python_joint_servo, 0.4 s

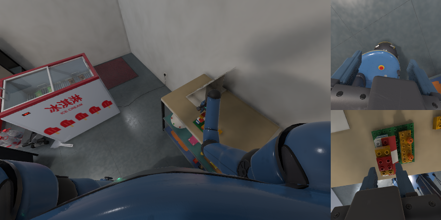R joints 18 16 93 -1 -107 42, 512 -362 990, 2 -3 -100, -87 -50 0, 39. L joints 80 0 47 0 -47 0, 121 452 652, 0 0 -100, 98 -18 0, 94. Torso joints 819. Base. Camera 101 -9 1732, 54 -6 -84, -11 -99 0
right.servo_j([0.316, 0.284, 1.618, -0.022, -1.875, 0.728])
right.gripper.move(0.039)
left.servo_j([1.400, -0.005, 0.816, -0.001, -0.813, -0.005])
left.gripper.move(0.094)
torso.move(0.819)
base.move(0.000, 0.000, 0.000)

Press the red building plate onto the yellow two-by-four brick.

right.servo_j([0.098, 0.111, 1.975, -0.197, -1.951, 0.866])
right.gripper.move(0.094)
left.servo_j([1.398, -0.005, 0.817, -0.001, -0.813, -0.004])
